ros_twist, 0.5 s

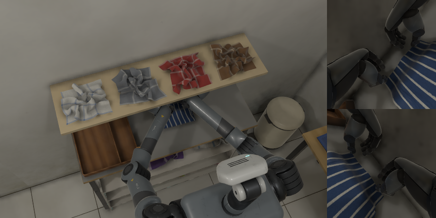R 700 -116 33, 1 1 -100, 94 35 1, 19, tips 17 29 124, 25 65 125, 6 64 125, -14 65 121. L 705 8 37, 1 -1 -100, -94 35 -1, 20, tips 17 -29 123, 25 -65 124, 6 -66 124, -14 -66 121. Base. Camera -73 291 1501, 44 -19 -88, -34 -94 3

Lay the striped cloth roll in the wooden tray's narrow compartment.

right_twist: {linear: {x: 0.001, y: 0.000, z: 0.022}, angular: {x: 0.03, y: -0.06, z: 0.00}}
right_gripper: {position: 0.026}
right_thumb: {thumb_x: 0.000, thumb_y: -0.007, thumb_z: 0.000}
right_index: {index_x: 0.000, index_y: 0.005, index_z: 0.000}
right_middle: {middle_x: 0.000, middle_y: 0.007, middle_z: 0.000}
right_ring: {ring_x: 0.001, ring_y: 0.006, ring_z: 0.000}
left_twist: {linear: {x: 0.000, y: 0.000, z: 0.022}, angular: {x: -0.02, y: -0.06, z: 0.00}}
left_gripper: {position: 0.026}
left_thumb: {thumb_x: 0.000, thumb_y: 0.005, thumb_z: 0.000}
left_index: {index_x: 0.000, index_y: -0.003, index_z: 0.000}
left_middle: {middle_x: 0.000, middle_y: -0.002, middle_z: 0.000}
left_ring: {ring_x: 0.001, ring_y: -0.002, ring_z: 0.000}
cmd_vel: {linear: {x: 0.000, y: 0.000}, angular: {z: 0.000}}
